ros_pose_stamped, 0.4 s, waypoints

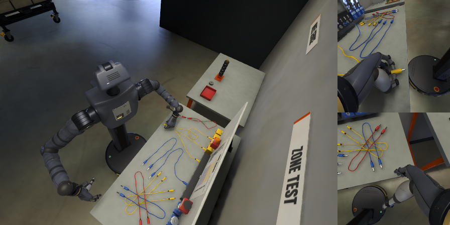R 346 -386 137, -28 58 -77, 85 -23 -48, 96, tips 15 -12 123, 21 106 124, 4 106 125, -13 107 122, -28 104 102. L 231 342 -4, -32 -26 -91, -62 78 0, 1, tips 18 -34 106, 22 -56 107, 7 -44 67, -10 -40 59, -21 -39 54. Base. Camera 712 -247 1311, -36 45 -82, 67 74 11
right_pose: {position: {x: 0.3458, y: -0.3856, z: 0.1371}, orientation: {x: -0.783, y: -0.520, z: -0.048, w: 0.337}}
right_gripper: {position: 0.0960}
right_thumb: {thumb_x: 0.0150, thumb_y: -0.0121, thumb_z: 0.1231}
right_index: {index_x: 0.0211, index_y: 0.1057, index_z: 0.1242}
right_middle: {middle_x: 0.0040, middle_y: 0.1064, middle_z: 0.1253}
right_ring: {ring_x: -0.0125, ring_y: 0.1068, ring_z: 0.1216}
right_little: {little_x: -0.0282, little_y: 0.1044, little_z: 0.1022}
left_pose: {position: {x: 0.2311, y: 0.3421, z: -0.0042}, orientation: {x: 0.324, y: -0.923, z: 0.070, w: 0.196}}
left_gripper: {position: 0.0007}
left_thumb: {thumb_x: 0.0180, thumb_y: -0.0344, thumb_z: 0.1059}
left_index: {index_x: 0.0220, index_y: -0.0562, index_z: 0.1073}
left_middle: {middle_x: 0.0067, middle_y: -0.0441, middle_z: 0.0666}
left_ring: {ring_x: -0.0096, ring_y: -0.0396, ring_z: 0.0590}
left_little: {little_x: -0.0210, little_y: -0.0392, little_z: 0.0535}
base: {forward: 0.0000, left: 0.0000, turn_left: 0.000}

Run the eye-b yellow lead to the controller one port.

right_pose: {position: {x: 0.3460, y: -0.3853, z: 0.1372}, orientation: {x: -0.783, y: -0.521, z: -0.048, w: 0.337}}
right_thumb: {thumb_x: 0.0149, thumb_y: -0.0120, thumb_z: 0.1231}
right_index: {index_x: 0.0211, index_y: 0.1056, index_z: 0.1243}
right_middle: {middle_x: 0.0039, middle_y: 0.1063, middle_z: 0.1253}
right_ring: {ring_x: -0.0126, ring_y: 0.1067, ring_z: 0.1216}
right_little: {little_x: -0.0282, little_y: 0.1043, little_z: 0.1022}
left_pose: {position: {x: 0.2347, y: 0.3419, z: 0.0147}, orientation: {x: 0.324, y: -0.923, z: 0.069, w: 0.197}}
left_gripper: {position: 0.0000}
left_thumb: {thumb_x: 0.0184, thumb_y: -0.0410, thumb_z: 0.1031}
left_index: {index_x: 0.0195, index_y: -0.0496, index_z: 0.1043}
left_middle: {middle_x: 0.0067, middle_y: -0.0441, middle_z: 0.0634}
left_ring: {ring_x: -0.0100, ring_y: -0.0411, ring_z: 0.0565}
left_little: {little_x: -0.0211, little_y: -0.0406, little_z: 0.0516}
base: {forward: 0.0003, left: 0.0000, turn_left: -0.001}
